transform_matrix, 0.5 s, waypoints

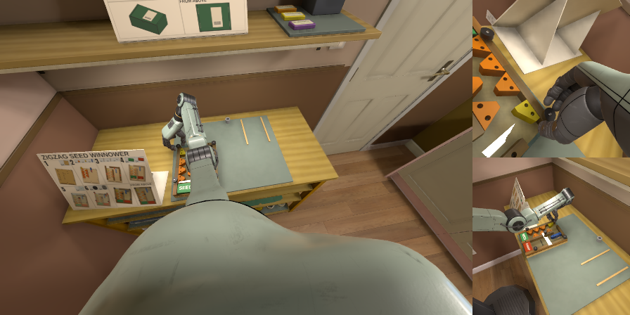R 721 96 77, -1 0 -100, -17 99 0, 30, tips 20 32 149, 30 80 150, 8 81 150, -13 48 80. Base. Head -20 57. Camera 97 -25 781, 52 -19 -84, -34 -94 0
matrix: -0.986 -0.168 -0.005 0.721 -0.168 0.986 -0.002 0.096 0.006 -0.001 -1.000 0.077; gripper: 0.030; thumb: 0.020 0.032 0.149; index: 0.030 0.080 0.150; middle: 0.008 0.081 0.150; ring: -0.013 0.048 0.080
base: 0.000 0.000 0.000
head: -0.350 0.990

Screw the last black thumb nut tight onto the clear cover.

matrix: -0.986 -0.167 -0.002 0.722 -0.167 0.986 -0.004 0.098 0.002 -0.004 -1.000 0.077; thumb: 0.021 0.032 0.149; ring: -0.013 0.048 0.079
